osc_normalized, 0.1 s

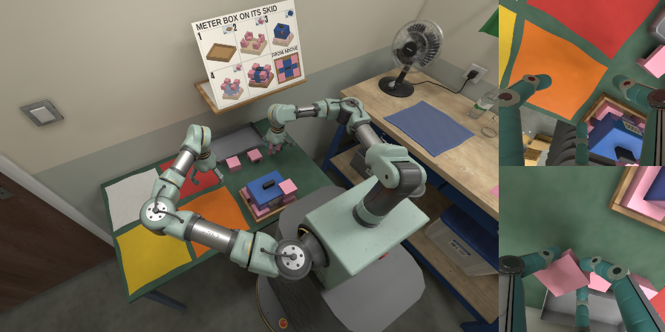R 536 -85 111, 3 -1 -100, 19 98 -1, 40, tips 0 -39 146, 4 3 146, -34 20 146. L 508 265 179, 0 0 -100, 86 -51 0, 89, tips 0 53 146, 46 -26 147, -45 -26 147. Base. Camera -45 387 993, 51 -29 -81, -50 -87 0

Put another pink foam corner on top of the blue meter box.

[-0.017, 0.008, 0.019, 0.000, 0.005, -0.085, 0.65, 0.000, 0.000, 0.000, 0.000, 0.000, 0.000, 0.000, 0.000, 0.000, 0.000, 0.000, 0.000, 0.000, 0.000, 0.000, -0.26, 0.000, 0.000, 0.000, 0.000, 0.000, 0.000, 0.000, 0.000, 0.000, 0.000, 0.000, 0.000]
